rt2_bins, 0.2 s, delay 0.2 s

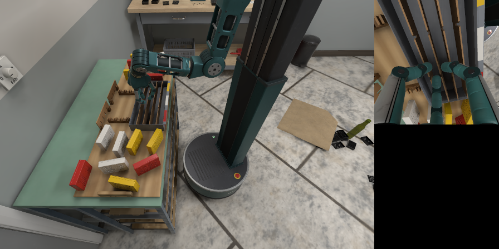R 408 -127 939, -4 -1 -100, -38 92 0, 22, tips 0 -19 153, 17 10 152, -17 10 152. Base. Camera 444 517 1505, -22 -58 -78, -93 37 -1

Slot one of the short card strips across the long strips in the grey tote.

0 169 125 128 129 127 169 217 128 128 128 128 128 128 128 128 128 128 128 128
